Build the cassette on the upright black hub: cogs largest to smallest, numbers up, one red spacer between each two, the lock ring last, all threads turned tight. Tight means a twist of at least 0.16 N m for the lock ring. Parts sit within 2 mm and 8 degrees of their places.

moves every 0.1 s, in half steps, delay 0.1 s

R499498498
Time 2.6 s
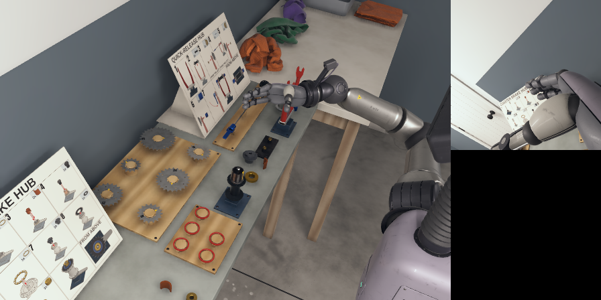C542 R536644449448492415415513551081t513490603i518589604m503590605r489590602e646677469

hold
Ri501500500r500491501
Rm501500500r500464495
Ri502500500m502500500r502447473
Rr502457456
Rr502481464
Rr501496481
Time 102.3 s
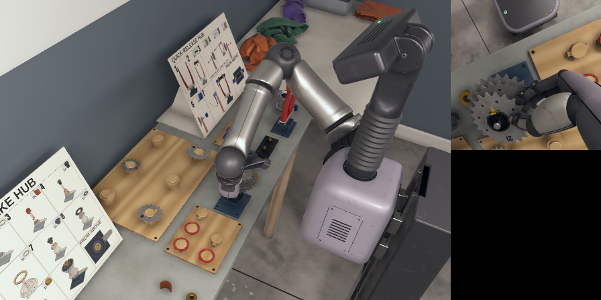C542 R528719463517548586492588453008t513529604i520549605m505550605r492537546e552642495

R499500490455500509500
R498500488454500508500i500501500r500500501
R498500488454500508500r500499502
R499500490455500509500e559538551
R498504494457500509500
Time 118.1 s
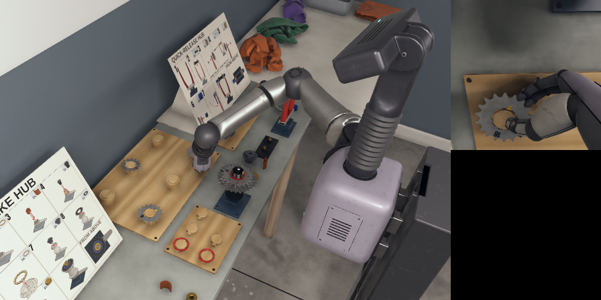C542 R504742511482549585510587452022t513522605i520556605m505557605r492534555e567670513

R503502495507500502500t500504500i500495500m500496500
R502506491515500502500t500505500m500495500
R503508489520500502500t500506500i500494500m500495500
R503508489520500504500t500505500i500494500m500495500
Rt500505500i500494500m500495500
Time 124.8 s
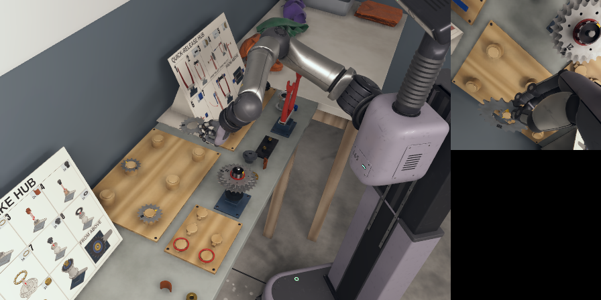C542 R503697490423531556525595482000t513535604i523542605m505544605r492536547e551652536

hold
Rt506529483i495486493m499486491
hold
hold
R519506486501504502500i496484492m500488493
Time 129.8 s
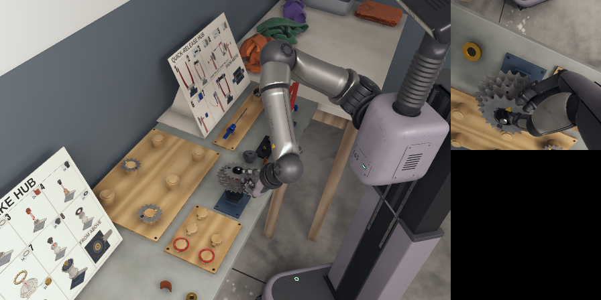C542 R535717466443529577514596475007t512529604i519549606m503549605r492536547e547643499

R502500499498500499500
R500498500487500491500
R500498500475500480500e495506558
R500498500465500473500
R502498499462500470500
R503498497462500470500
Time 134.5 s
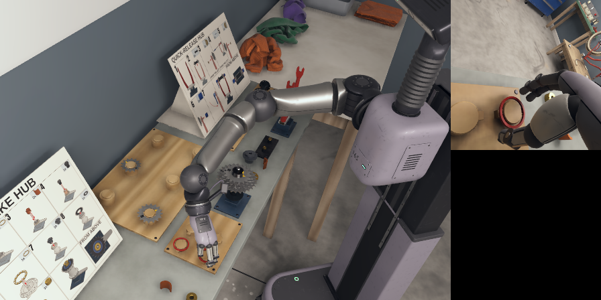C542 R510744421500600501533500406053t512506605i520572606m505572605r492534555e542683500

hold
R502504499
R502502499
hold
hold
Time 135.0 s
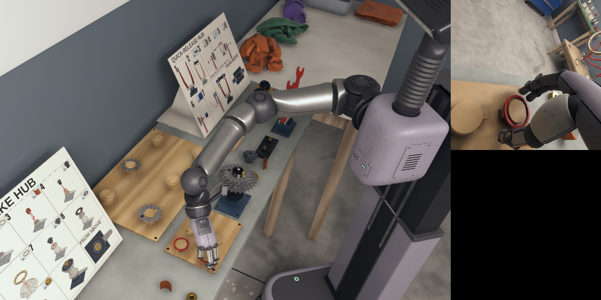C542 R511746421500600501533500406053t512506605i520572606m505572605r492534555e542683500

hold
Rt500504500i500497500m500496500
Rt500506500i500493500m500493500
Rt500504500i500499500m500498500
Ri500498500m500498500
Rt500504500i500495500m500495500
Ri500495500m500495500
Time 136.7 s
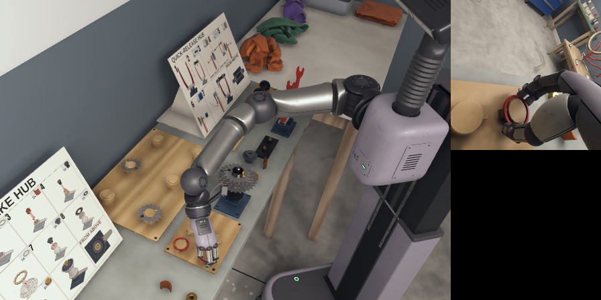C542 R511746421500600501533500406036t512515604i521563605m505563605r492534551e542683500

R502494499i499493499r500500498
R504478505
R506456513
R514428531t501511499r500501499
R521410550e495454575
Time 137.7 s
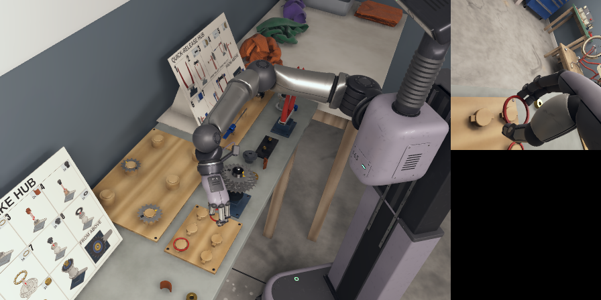C542 R517719439499600499533500406036t512514604i520563605m505563605r491536547e543668524

R540424599t502510499
R543444608t502512498i499494499m500495499e551486606
R545464614e560498607
R545488616t501512498e564510600
R542504611t500512498e568516592
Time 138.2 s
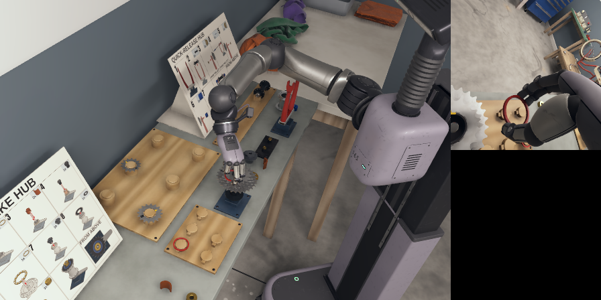C542 R526708462499600499533500406036t513514604i520563605m505563605r491536547e555665546

R532526578
R517540541
R505544511
R500536500
R501522498
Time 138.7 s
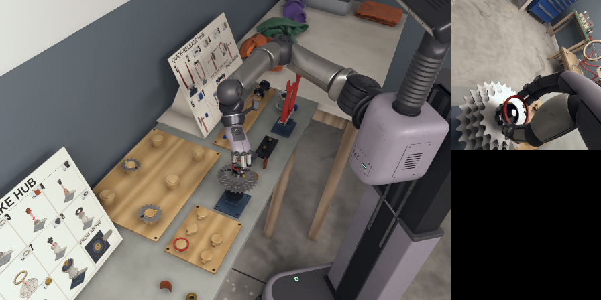C542 R530715473500600500533500406036t513514604i520563605m505563605r491536547e561668555

hold
Rt501511499
hold
hold
hold
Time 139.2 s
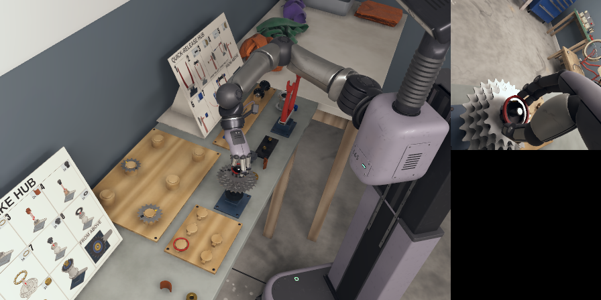C542 R530716473500600500533500406036t513514605i520563605m505563605r491536547e561668555

R499500496t500510499i500495500m500496499
Rt500509499
R498500494i500495499
R499500496t500508499i500496499m500497499
Rt500507499r500500501
Rt500506499r500499502
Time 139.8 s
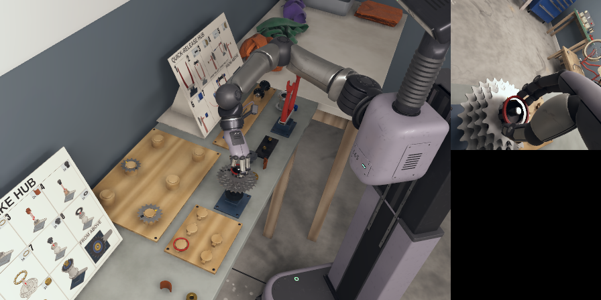C542 R530716472500600500533500406037t512514605i521563605m505563605r491536547e560668554

Rt501507499
Rt501509498
Rt501512498i499495499m500495499r500500499
Ri499494499
R503500497t501512498r500501499
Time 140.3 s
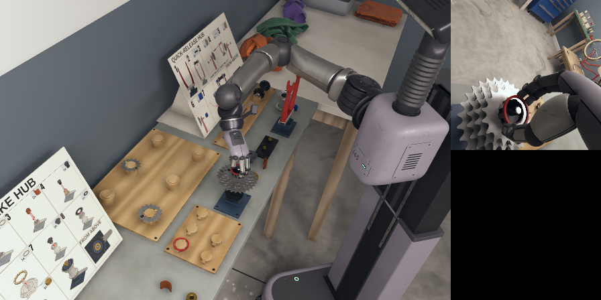C542 R530716472500600500533500406036t513514604i521563605m505563605r491536548e560668554

R503502497
R503504497
R502506499
R502506499
R502506499
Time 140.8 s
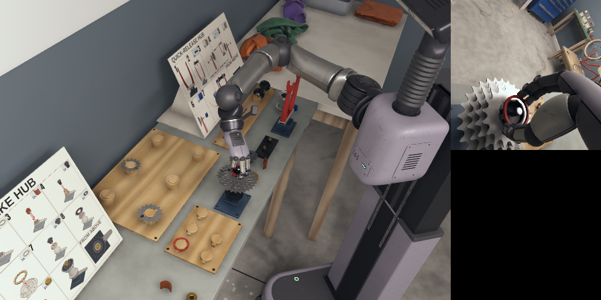C542 R530717472500600500533500406036t513514604i520563605m505563605r491536547e560669554

R501506498
R501508498
hold
hold
hold
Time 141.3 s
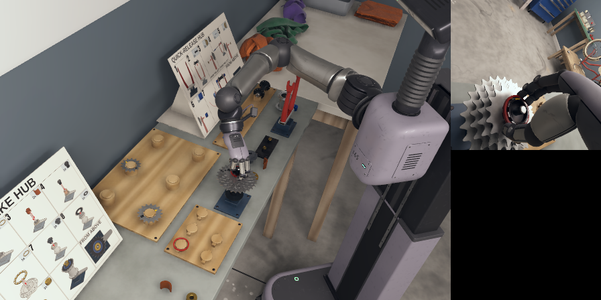C542 R530719472500600500533500406036t513514604i520563605m505563605r491536547e560669554

Rt501508499i499496499m500496499
R501498498t500503500i500499500m500499500
R501496498t500499500i500501500m500501500
Rt500498500i500502500m500502500
R501494498t500497500i500503500m500504500
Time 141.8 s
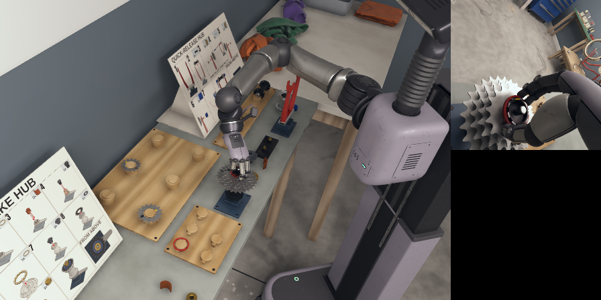C542 R530719472500600500533500406039t513512604i520564605m505564605r491536547e560669554

R501490498t500496500i500505500m500505500
R502484499t500495500i500507500m500506500r500499503
R502478499m500505500r500499504
R502472499t500498500r500499504
R501468498r500499504
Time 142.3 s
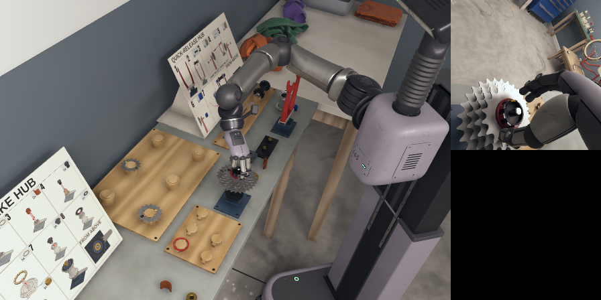C542 R530715472500600500533500406052t512507604i520572605m505571605r491535551e561668554

R501476498r500499504
R501486498
Rr500499502
hold
hold
R489496493503492503500t500505500i499496500m500496500
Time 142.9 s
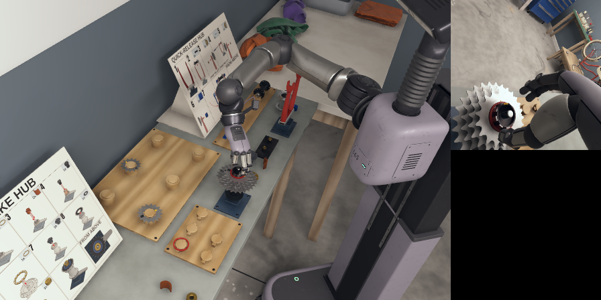C542 R530712472500600500533500406053t512507604i520572605m506572605r491534555e561667554

R478492488507486504500t500512500i499488500m500488500
R460492479514476506500t500512500i500488500m500488500
R448494474519468509500t500511500i500489500m500490500
R443498471521462513500t501507499i500497499m500497499
R443502471521460515500t500501500i500497500m500497500e452492418
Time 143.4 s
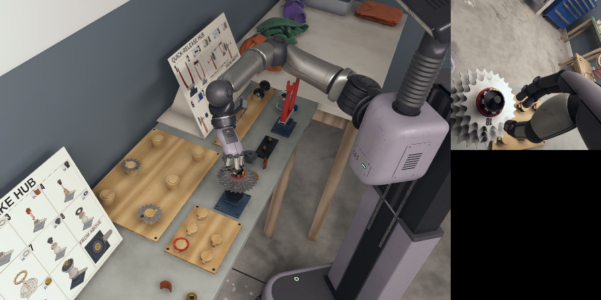C542 R521711468494599509549511414025t513521604i520558605m505558605r491534555e552664543

R448506472521460515500t500503499i500497499m500497499
R450510473519460515500t501513496i499492498m499492498r500501498
R453512475518460518500t500502500i500499500m500499500r501500500
R455514476518460520500t501508498i500497500m500497499r500500499
R458516477517460520500t499493502i501504501m500504501r500500501
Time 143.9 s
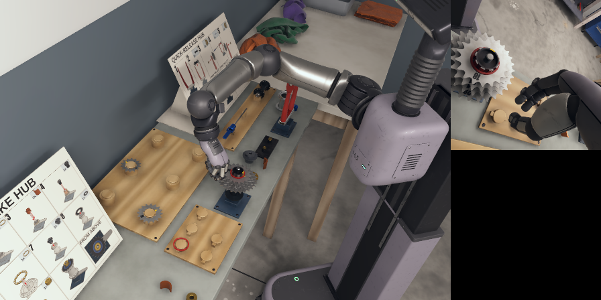C542 R509714464479596519570528435014t513528603i520554604m505554604r492534555e545663527

R458518479517460520500i500503501m500503501
R458520479515460521500i500503501
R461520481513460523500
R460520479511460524500
R458520479509460524500
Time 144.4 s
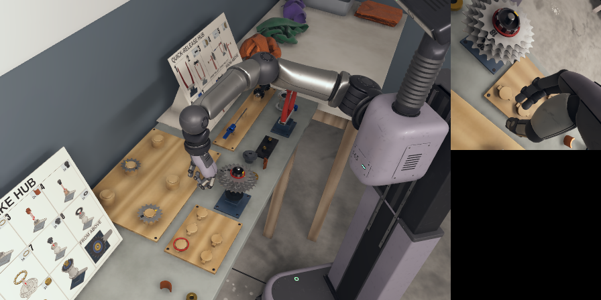C542 R499718459459589520580546461022t512522604i520557605m505557605r491534555e542662515

R458522479509460524500e496512468
R456522480508460525500
R454524480506460525500
R454528480506460525500
R455534482503460524500
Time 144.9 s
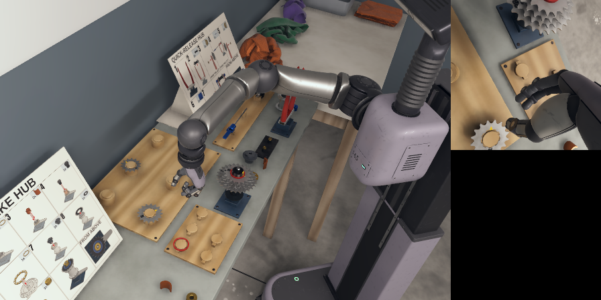C542 R488723455439579509578562488022t512522604i520557605m505557605r491534555e541665508

R459540483501462525500
R467542487500468521500
R476540490501476516500
R486534494
R494528495499494504500
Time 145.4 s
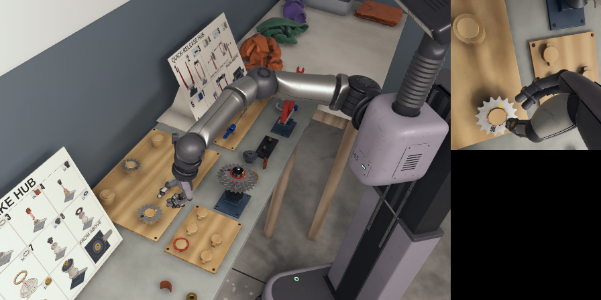C542 R481731452428570495569572505022t512522604i520557605m505557605r492534555e541668506

R499518498
hold
R502500499
hold
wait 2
R503510497
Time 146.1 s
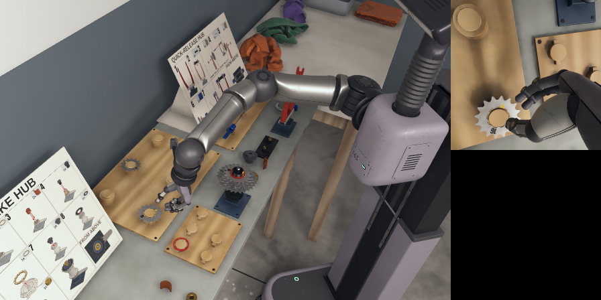C542 R480734452428569494569572505022t512522604i520557605m505557605r491534555e541669506

R503524495e498520494
R503536495501500502500
R501540498501500504500
R499532498500500508500
R496524499498500515500
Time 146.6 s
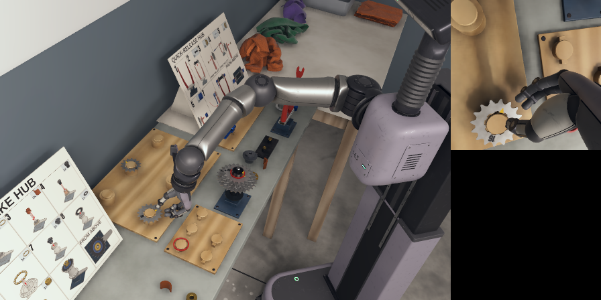C542 R480741451427568494568573506022t512522604i520557605m505557605r491534555e541673505

R491512498499500523500
R487506498498500528500
R489500497498500528500
R493498498497500524500
hold
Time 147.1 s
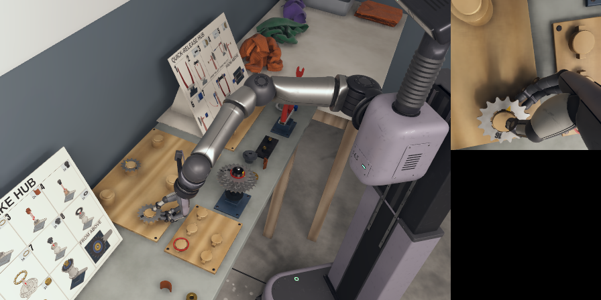C542 R477742451416554494553584504022t512522604i520557605m505557605r492534555e541673507

hold
hold
R502498499501500502500
hold
hold
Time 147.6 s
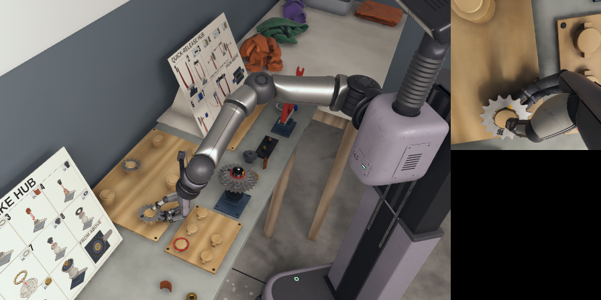C542 R477742451414551493551586504022t512522604i520557605m505557605r491534555e541672507

R506500498498500509500t500504500i500495500m500496500
R508504500498498515500t500505500e500502515
R513506500498498521500t500505500i500494500m500495500e499502517
R511506501499500523500t500504500i500494500m500495500e500504515
R510504499497500518500t500504500i500494500m500495500
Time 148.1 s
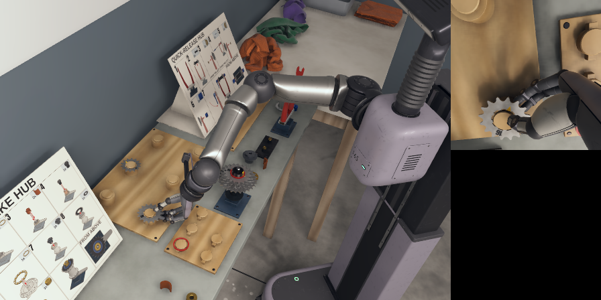C542 R478743451409541492541591503011t512527604i520550606m505551605r491534555e541673509

R506502498t500504500i500494500m500495500
Rt500504500i500494499m500495500
Rt500504500m500495500
Rt500504500i500497500m500495500
Rt501506498i499497499m500498499
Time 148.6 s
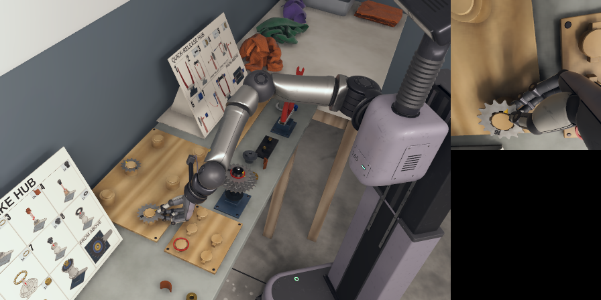C542 R479743451408538492537593503000t512531605i520544606m505544606r491534555e541673510

Rt502518492i497491496m499493495r500500498
Rt504528485i496485493m499488492
Rt504529483i496484491m499487491r500500498
Ri496483491m499486491r500500498
R504496499502500501500t505527485i497482491r500500498
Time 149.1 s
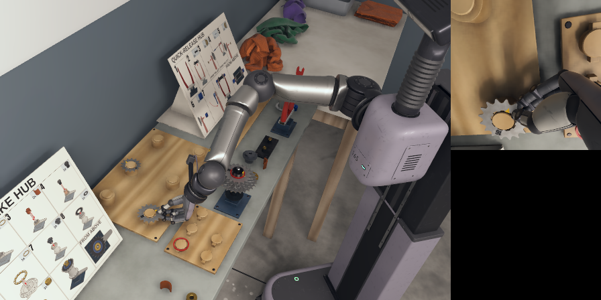C542 R479743451408537492537593503000t512535603i519543605m505544604r492534553e541673510

R502494499503502503500i496483491r500500498
R502488499502502506500t504527485r500500498
R502482499500502508500
R504474499499500511500i495485492r500500498
R504466499500500513500
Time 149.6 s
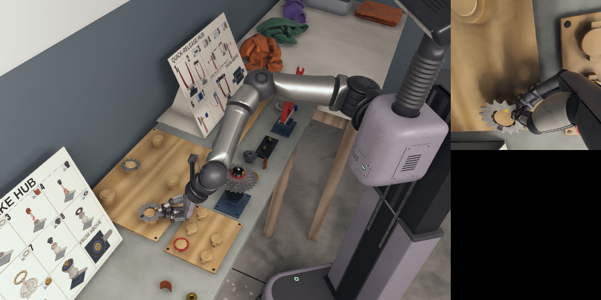C542 R479741451406534493533594503000t513534603i520542605m506544604r492534550e541671510

R504452499500500513500r500501498
R504440499499500511500e503472516
R504434499500500508500e503474516
R502436499500500506500
R501456498r500501499
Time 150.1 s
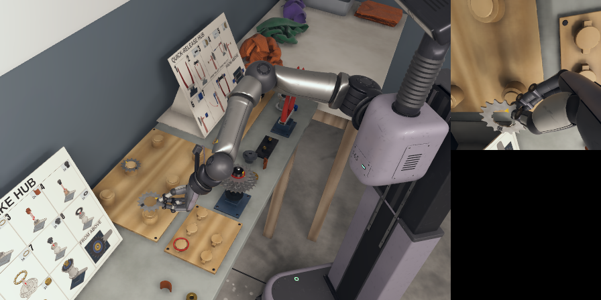C542 R479729451404527493526596503000t513535603i520542605m506543604r492535548e541666513

R501476498
hold
hold
hold
R520488502500506500500
R538476507499516498500
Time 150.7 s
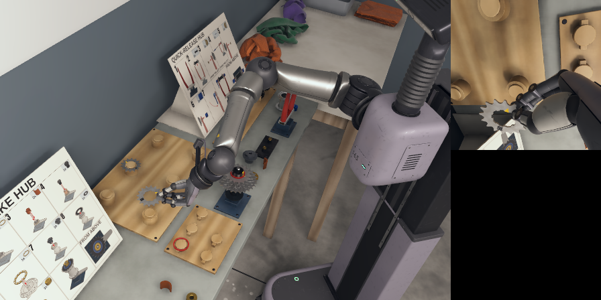C542 R479726451404526493526597502000t513535603i520542605m506543604r491536547e542664514

R560462513497528497500
R574452515496536495500e506470505
R582448515496542495500e505472503
R582450515496544495500
R578452516496546495500
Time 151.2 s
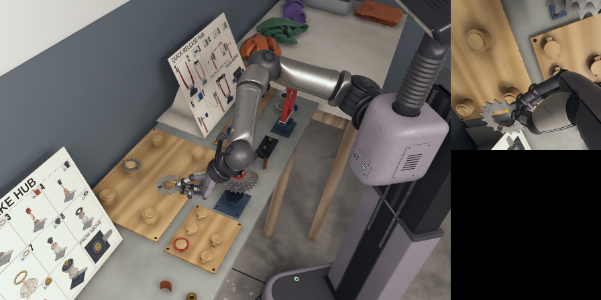C542 R494717455406529517528596493000t513535603i520542605m506543604r491536547e543658515

R576456515494546495500
R576460515494546495500e504480493
R577468514494546495500e503486495
R578474516494546495500e502490493
R580480517493546496500e503490495
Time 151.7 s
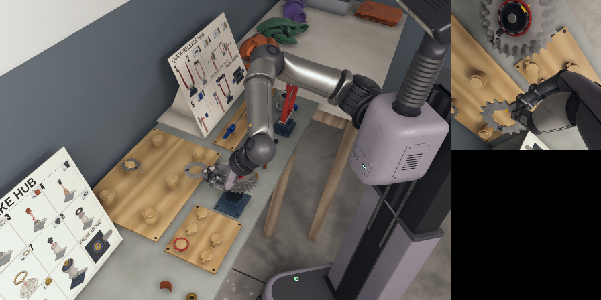C542 R511709460418534546527594479000t513535603i520542605m506543604r491536547e544654513

R583488519493546498500e501494496
R585494520493544498500e505484494
R588500521493544498500e507476494
R585506520493542498500e510468491
R565522514495536497500e506476486
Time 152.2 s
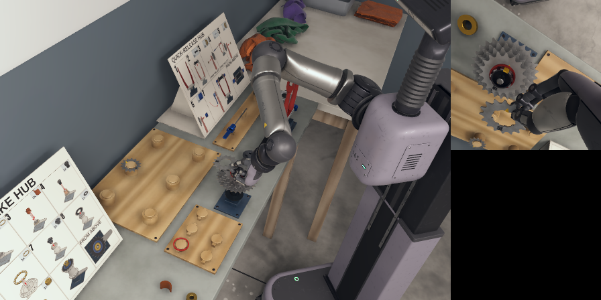C542 R529708465437538567520592466000t513535603i520542605m506543604r491536547e545650512

R536536508496528499500e501492483
R513540502498518499500
R502534499
R501522498
R502510499
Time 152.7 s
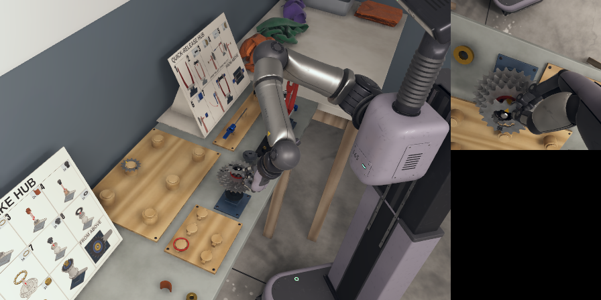C542 R534715466447540575516591462000t513535603i520542605m506543604r491536547e544650509

hold
Rt505527485m497485491
hold
hold
R502500499
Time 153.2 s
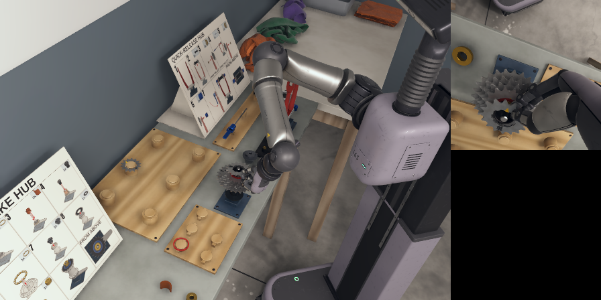C542 R534716466447540574516591462000t513534603i520542605m506543604r491536547e544650509

R502502499
R500504500
R500504500
R501504498
R501504498
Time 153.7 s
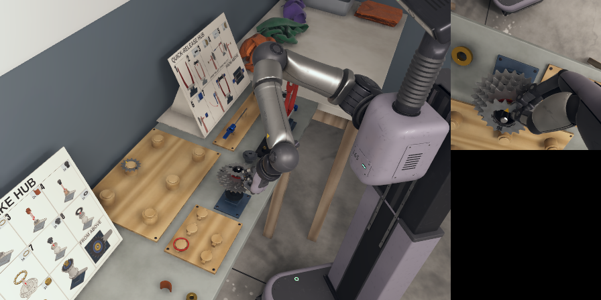C542 R534717466447540574516591462000t513534603i520542605m506543604r491536547e544650509

hold
hold
hold
Rt504521490i496488495m498489494
Rt501508497i499496498m499496498
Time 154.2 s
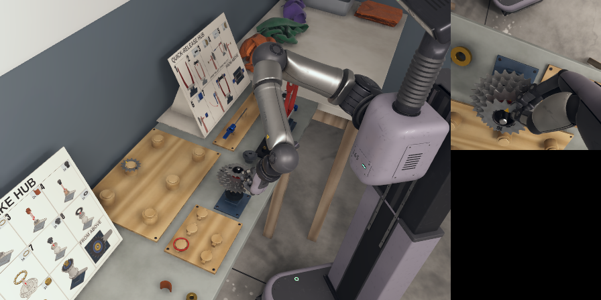C542 R534717466447540574516591462000t513534603i521542605m506543605r491536547e544650509

Rt500499500i500501500m500501500
Rt499499500i498504500m500502500
Rt500498500m500504500
R502500499t500498500i500503500m500504500
Rt500498499i500502500m500504500
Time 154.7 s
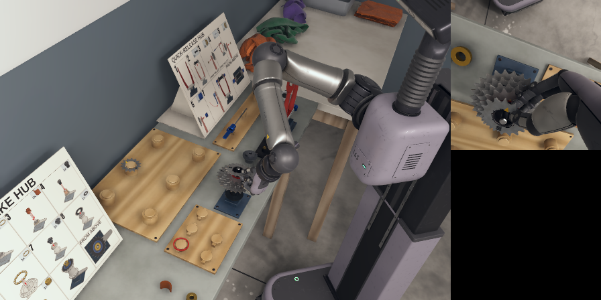C542 R534717466447540574516591462002t513531604i520545605m506545604r491536547e544650509

Ri500502500m500504501
Rt500501500m500504501
Rt500501500m500504501
R500498500m501505501
R500496500
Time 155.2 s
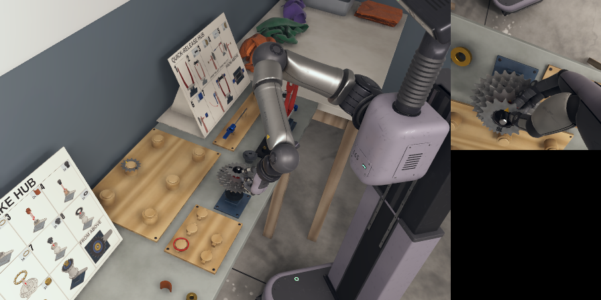C542 R534717466447540574516591462004t513531603i520547605m506547604r491536547e544650509

hold
hold
Rm500502502
hold
hold
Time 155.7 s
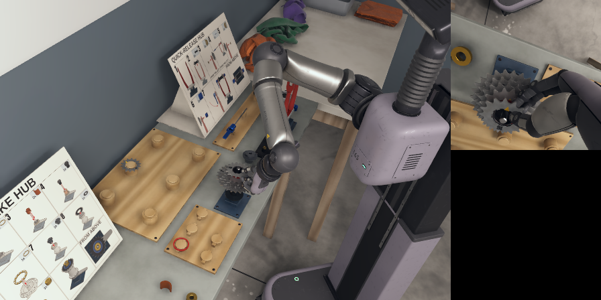C542 R534717466447540574516591462005t513531603i520547605m506549605r491536547e544650509

R501498502487502491500
R499496502473502481500
R502494499463500474500m500501500e506516574
R505496494460500472500
R508498491460500472500m500500499
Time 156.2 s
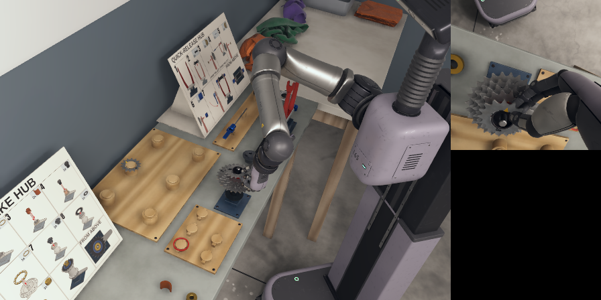C542 R534717466453560565527580446005t513531603i520547605m506550605r491536547e545652519

R507498489460500472500t500499500i500502500r500499503
R506502492460500472500t500498501r500498505
R505504494462500472500m499500500r500498505
R503504497470500478500e510532547
R503504497479500485500r500500502
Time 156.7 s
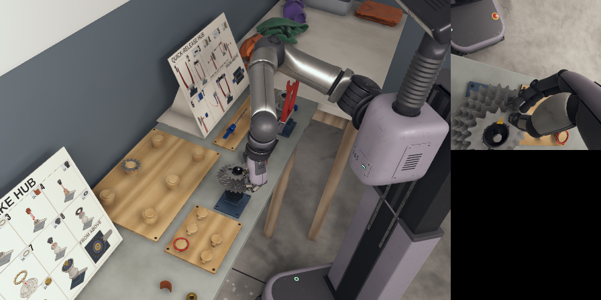C542 R536718464468583545540555427008t513529604i520549605m505550605r492534552e548658532

R506500492489500493500i500501500r500500502
R510494484r500500502
R515480479r500500502
R518470476
R514474483
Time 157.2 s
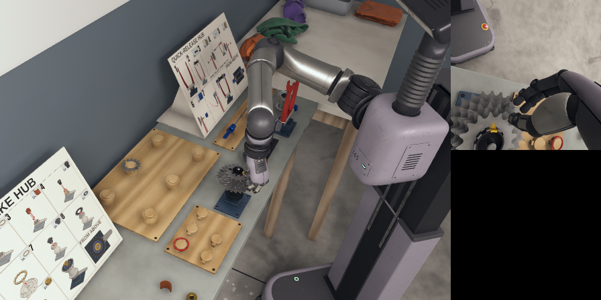C542 R538716461471586541542550424009t513529604i520550605m505550605r492534555e547658532

R510484491
hold
hold
hold
R504478493t500495500i500505500m500505500
R504460486500502500500t500487500i500513500m500514500
